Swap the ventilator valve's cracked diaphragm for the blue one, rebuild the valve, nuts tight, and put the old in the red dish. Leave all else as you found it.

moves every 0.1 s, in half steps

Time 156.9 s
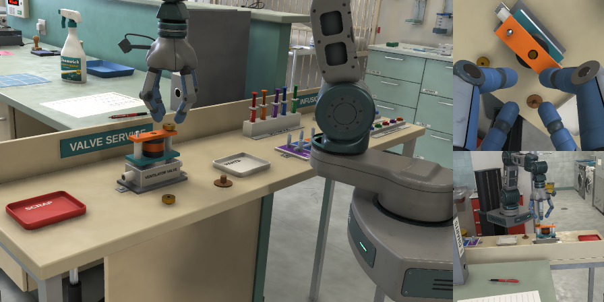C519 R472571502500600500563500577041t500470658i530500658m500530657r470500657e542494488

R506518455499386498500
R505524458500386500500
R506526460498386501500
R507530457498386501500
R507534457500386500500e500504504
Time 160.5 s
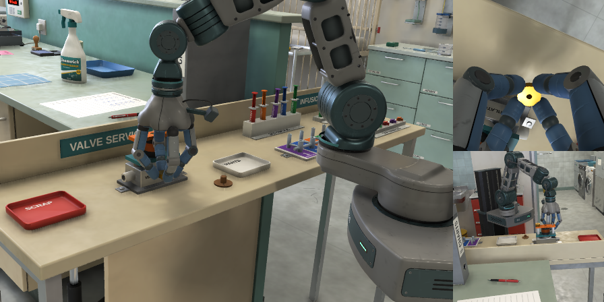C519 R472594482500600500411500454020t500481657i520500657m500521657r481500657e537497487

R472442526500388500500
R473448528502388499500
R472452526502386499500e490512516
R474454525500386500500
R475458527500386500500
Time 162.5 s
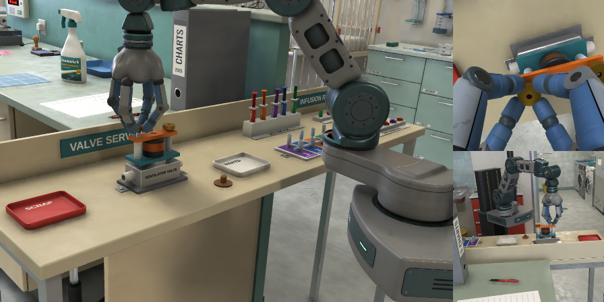C519 R455577498500600500596500472020t500481657i520500657m500521657r481500657e527505494

R500512500500550500500
R500504500500594500500
R500502500500616500500e499500498
R500502500500620500500
R500502500500622500500
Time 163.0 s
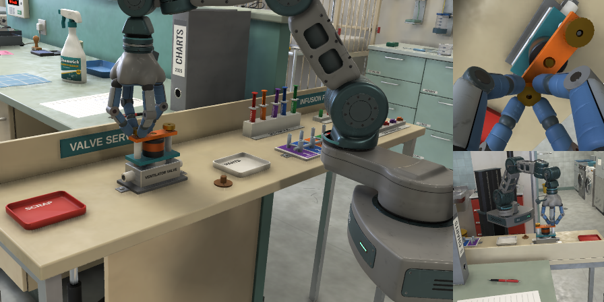C519 R456578498500600500547500412020t500481657i520500657m500521657r481500657e527504494

R500502500500622500500
R497502499500620500500
R497502499500620500500
R497502499500620500500
R497502499500622500500
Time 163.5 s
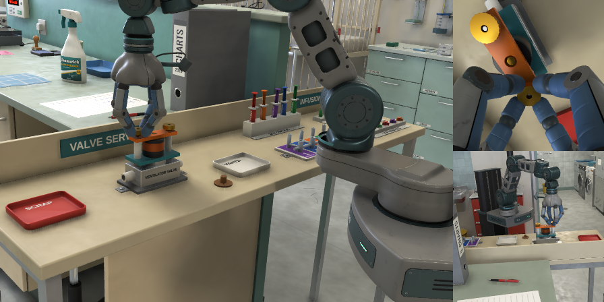C519 R456578498500600500441500419020t500481657i520500657m500520657r481500657e527502492

R497502499500622500500i480501489r520501489e496500497
R497502499500620500500
R498502501500620500500
R498502501500622500500
R496502502500622500500
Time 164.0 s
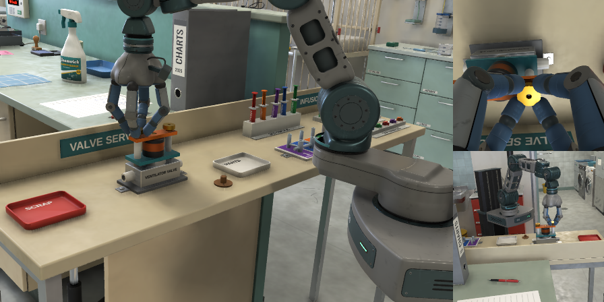C519 R456578498500600500402500519020t500481657i520500657m500520657r481500657e526501490

R496502502500620500500
R496502502500620500500
R496502502501622502500
R496502502501622502500
R496502502498620501500e497498495
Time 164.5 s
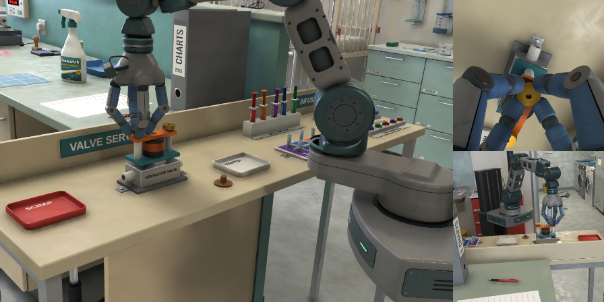C519 R456578498500600500474500597020t500481657i520500657m500520657r481500657e525500486

R496502502498620501500
R498502501500622500500
R498502501502622499500
R498500501500620500500t500509496i485501493m500485492r516501492
R498500501501620502500t500503499i495500498m500495498r506500498e500498491
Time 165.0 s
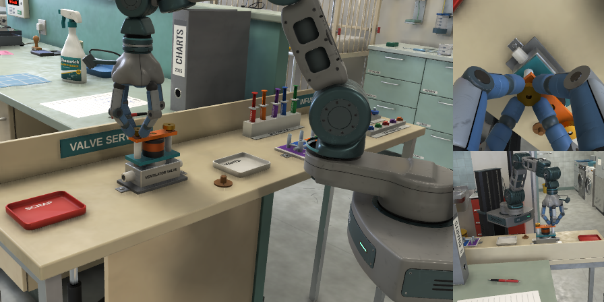C519 R456578498500600500568500574020t500481657i520500657m500520657r480500657e524499483

R498500501501606502500t500499500i501500500m500501500r499500500
R501498502500524500500t500497500i503500500m500503500r497500500
R501498502500434500500t500495500i505500500m500505500r495500500
R501500502500390500500t500490500i510500500m500510500r490500500
R500500500500382500500i508500500m500508500r490500499
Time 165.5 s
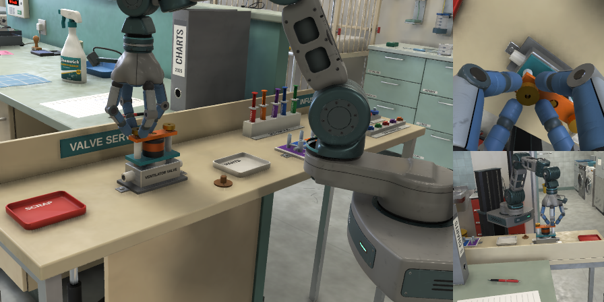C519 R456578498500600500574500567032t500475657i525500657m500526657r475500658e525499483

R499500498500380500500i505500500m500504500r494500499
R499500498500380500500r498500500
R500498500500382500500r501500500
R500500500500382500500
R500500500500382500500r501500500
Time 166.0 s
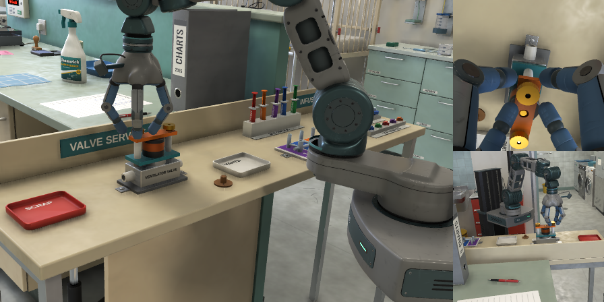C519 R456578498500600500474500596042t500469657i530500657m500530657r469500657e526500486

R500500500500382500500e504504518
R500500500500382500500
R501500502500382500500
R500500500500382500500
R500500500500382500500
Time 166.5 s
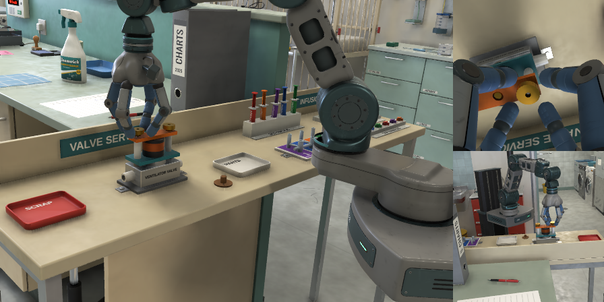C519 R456578498500600500405500531042t500469657i530500657m500530657r470500657e526501490

R500500500500382500500
R500500500500382500500
R500500500500382500500
R500500500500382500500
R500500500500382500500
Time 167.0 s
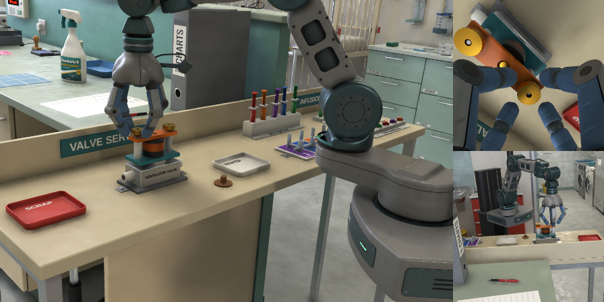C519 R456578498500600500437500422042t500469657i530500657m500530657r470500657e527502492

R500500500500382500500e502510510
R502500499500382500500
R500498500500382500500
R500500500500382500500
R500502500500382500500t500505500i495500500m500495500r505500500
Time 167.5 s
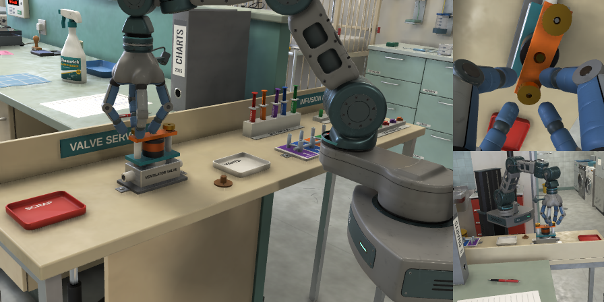C519 R456578498500600500541500409042t500469657i530500657m500530657r470500657e527504494

R500502500501382502500t500512500i489500500m500489500r511500500
R500500500501390502500i489500500m500489500r511500500
R500500500500430500500t500502499i497500499m500497499r503500499
R500500500500474500500t500505497i491500496m500490496r510500496
Rt500510494i484500491m500483491r517500491
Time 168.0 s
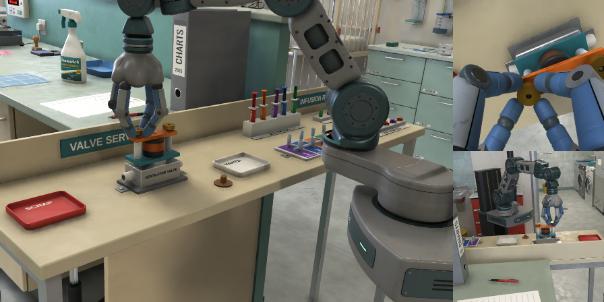C519 R456578498500600500592500461025t500478656i522500657m500522657r478500657e527505494

Rt500513494i480500490m500479490r520500490
R500500500500510500500m500481490
R500498500500550500500
R500498500500594500500
R500498500500616500500e500498500
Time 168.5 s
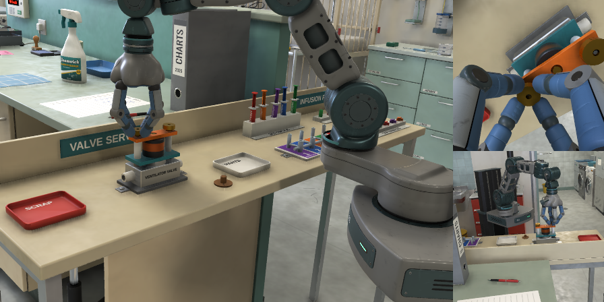C519 R456579498500600500573500432021t500480656i520500656m500520656r480500656e527504494

R500498500500622500500
R500500500500622500500
R500500500500622500500
R500498500500620500500
R500498500500620500500
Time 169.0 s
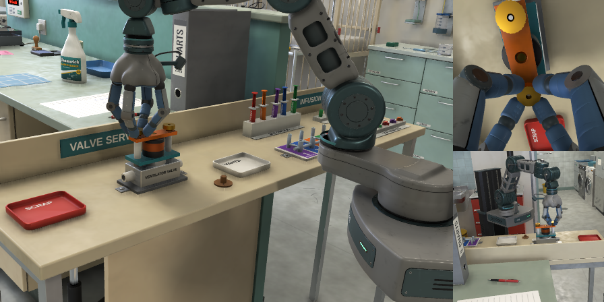C519 R456579498500600500470500405021t500480656i520500656m500520656r480500656e527503493

R500500500500622500500
R500500500500622500500
R500498500499620498500e496500497
R500498500499620498500
R500500500500622500500
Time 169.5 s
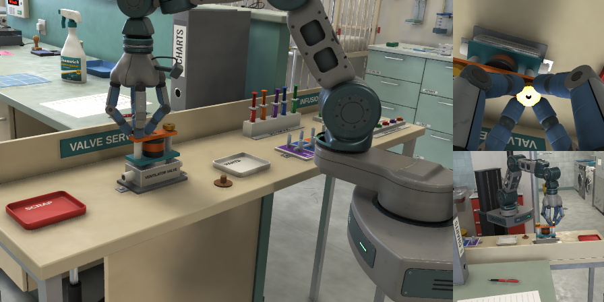C519 R456579498500600500401500485021t500480656i520500656m500520656r480500656e526502491

R500500500500622500500
R500500500500620500500
R498500501500620500500
R498498501500622500500
R500500500500622500500e499498494
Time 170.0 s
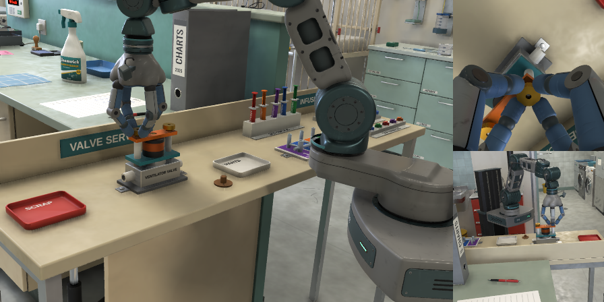C519 R456579498500600500444500583021t500480656i520500656m500520656r480500656e526500487

R500500500500620500500
R500498500500620500500
R500498500500620500500
R500498500500620500500
R500498500500622500500
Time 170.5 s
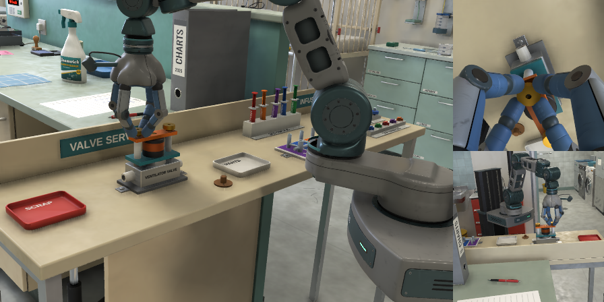C519 R456579498500600499550500587021t500480656i520500656m500520656r480500656e525499484

R500498500500622500500t500508497i486500493m500486493r514500493
R500498500502620499500t500503499i495500498m500495498r505500498e498498490
R500496500502604499500t500499500i501500500m500501500r499500500
R500496500500522500500t500497500i503500500m500503500r497500500
R500496500500432500500t500495500i505500500m500505500r495500500
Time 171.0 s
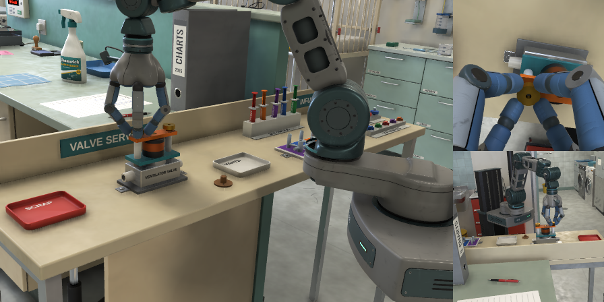C519 R456578498500600500598500522025t500478656i522500657m500522657r478500657e525499482

R500498500500388500500t500492500i508500500m500508500r492500500
R501500502500380500500t500493501
R500500500500378500500i505500501
R500500500500378500500
R500500500500378500500
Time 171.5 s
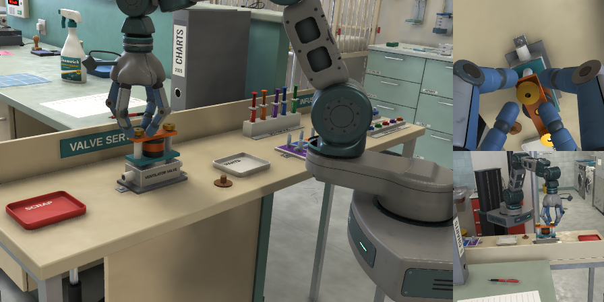C519 R456578498500600500537500593040t500470657i529500657m500530657r470500657e525499485

R500500500500380500500
R500500500500380500500
R500500500500378500500e503506521
R500500500499378498500
R501500502499380498500
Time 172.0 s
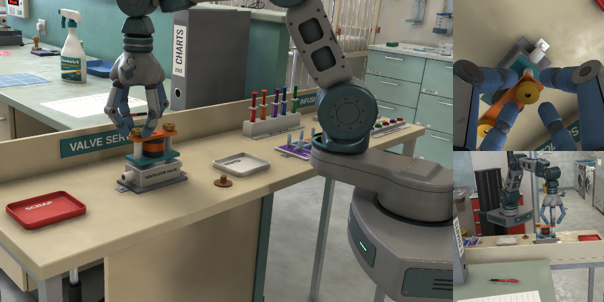C519 R456578498500600500424500565041t500470657i530500657m500530657r470500657e526500489

R499500498500380500500
R501500497500380500500
R501500502500380500500
R500500500500380500500
R500500500500380500500
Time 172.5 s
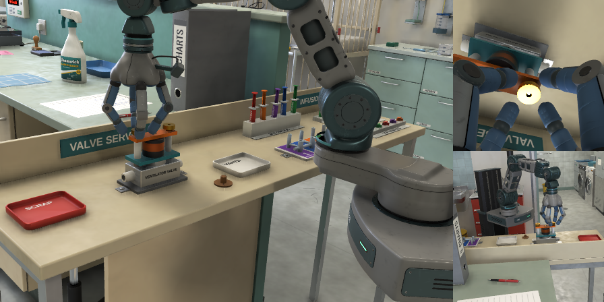C519 R456578498500600500404500471041t500470657i530500657m500530657r470500657e527501491

R500498500500380500500
R500500500500378500500
R500500500500378500500e501510511
R500500500500380500500
R500500500500380500500
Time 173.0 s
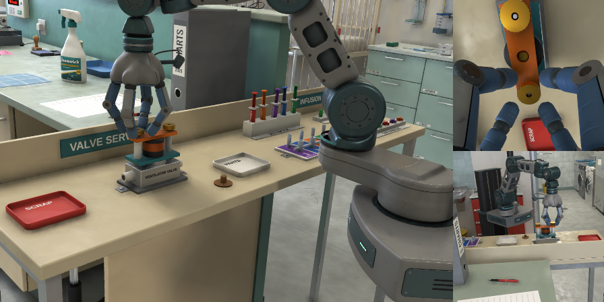C519 R456578498500600500485500401041t500470657i530500657m500530657r470500657e527503493

R500500500500380500500
R500500500500380500500t500505500i494500500m500495500r505500500
R501500502500380500500t500511500i488500500m500489500r511500500
R500502500501388502500t500511500
R499502498501428502500t500501500i497500499m500498500r502500500
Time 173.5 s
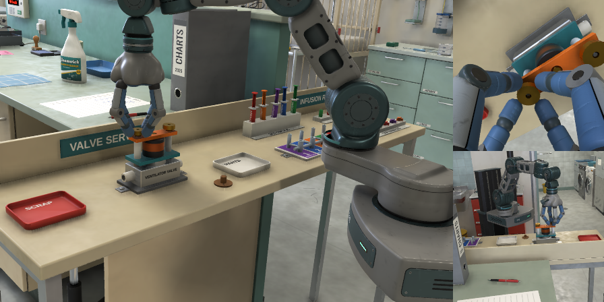C519 R456578498500600500587500450025t500479657i522500658m500523657r478500657e527505494

R500500500500474500500t500505497i491500495m500492496r508500496
Rt500510495i483500491m500484492r516500492
R500500500500500500500t500513494i479500490m500480490r520500490
Ri481500490
hold
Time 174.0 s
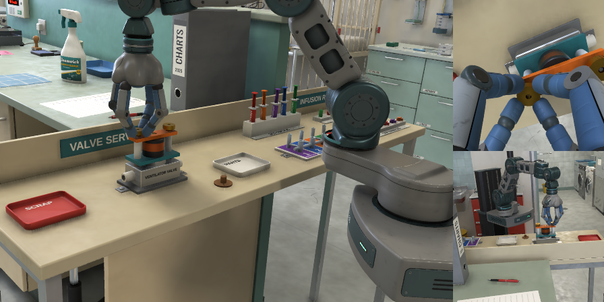C519 R456579498500600500592500461021t500480656i519500656m500521656r479500656e527505495

R500498500500510500500
R500498500500550500500
R500498500500594500500e500500500
R499498498500616500500
R499498498500622500500
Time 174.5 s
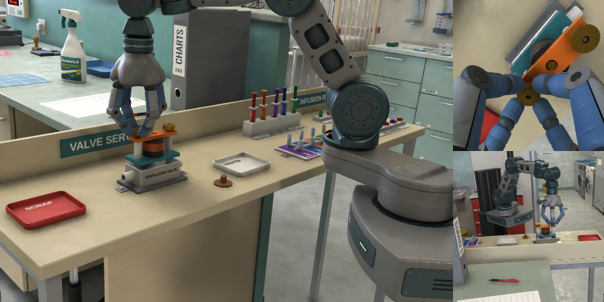C519 R456579498500600500556500417021t500480656i519500656m500521656r479500656e527504494

R499498498500622500500
R500498500500620500500
R500498500500620500500
R500500500500622500500
R497498499500622500500
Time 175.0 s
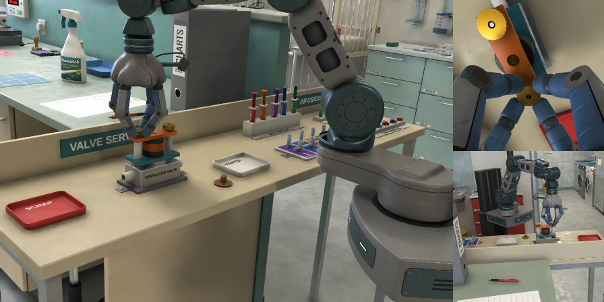C519 R456579498500600500449500414021t500480656i520500656m500521656r480500656e527502492

R498498501500620500500e496500497
R498500501500620500500
R498498501500622500500
R498498501500622500500
R498500501500622500500
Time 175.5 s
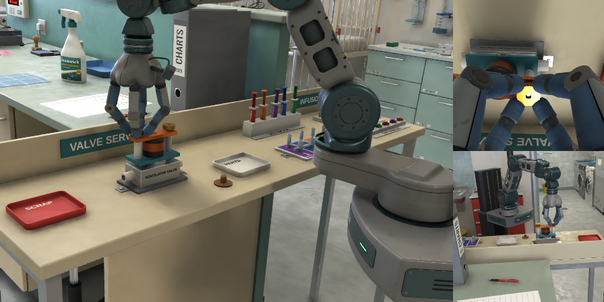C519 R456579498500600500400500508021t500480656i520500656m500520656r480500656e526501490

R498500501500620500500
R498498501500620500500
R498498501500622500500
R501500502501622502500e500496496
R501500502501620502500
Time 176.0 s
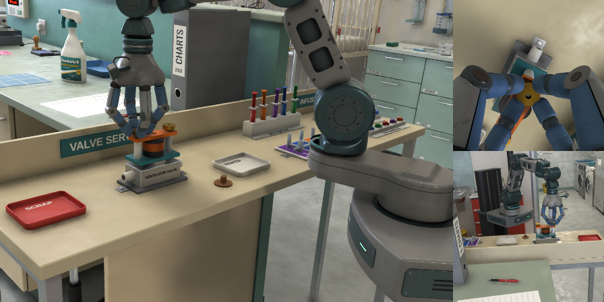C519 R456579498500600500464500593021t500480656i519500656m500520656r479500656e526500487

R501498502500620500500
R500498500500622500500
R500498500500622500500
R501498502500620500500
R500498500500620500500t500508496i486500493m500487493r514500493
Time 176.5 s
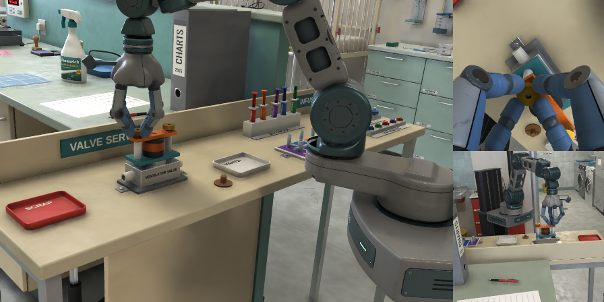C519 R456579498500600500568500573021t500480656i519500656m500520656r479500656e525499484

R500496500500622500500t500503499i495500498m500495498r505500498
R500496500500604500500t500499500i501500500m500501500r499500500
R500496500500522500500t500497500i503500500m500503500r497500500e502500504
R502496499500432500500t500495500i505500500m500504500r495500500
R503498501500388500500t500492500i509500500m500508500r492500500
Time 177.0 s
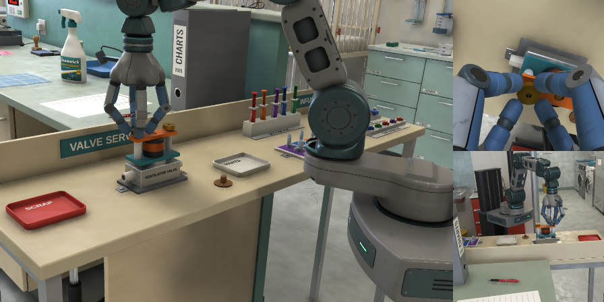C519 R455578498500600500596500529026t500478656i522500657m500523657r477500657e525499483

R500500500500378500500t500493501m500506501
R499500498500378500500t500495501
R500500500500378500500r498500501
R500500500500380500500m500501500
R500500500500380500500
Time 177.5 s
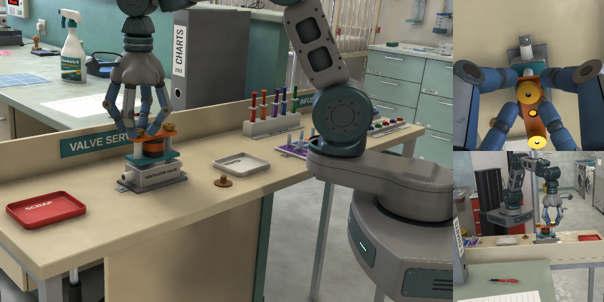C519 R456578498500600500515500599040t500470657i531500657m500530657r470500657e525500486

R501500502500380500500
R500500500500380500500e504506518
R500500500500378500500
R501500502500378500500
R500498500500380500500
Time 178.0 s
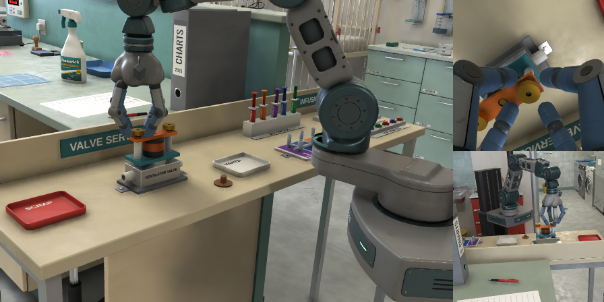C519 R456578498500600500412500547041t500470657i531500657m500530657r469500658e526501489

R499500498500380500500
R500500500499380498500
R500500500499380498500
R500500500500380500500
R500500500500380500500
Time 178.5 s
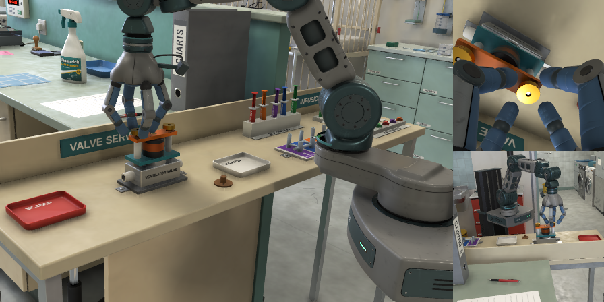C519 R456578498500600500413500451041t500470657i531500657m500530657r469500658e527502491

R500500500500378500500
R500500500500378500500
R500500500500380500500e503510512
R500498500500380500500
R501500502500380500500
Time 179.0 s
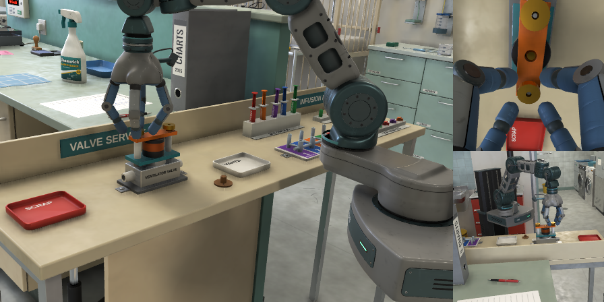C519 R456578498500600500518500402041t500470657i531500657m500530657r469500658e527504494

R500500500500380500500t500506500i495500500m500494500r507500499
R499502498500380500500t500512500i489500500m500488500r513500499
R500502500498388501500r512500500
R500502500498428501500t500505500i494500500m500495500r505500500
Rt500500499i496500500m500500499r499500500
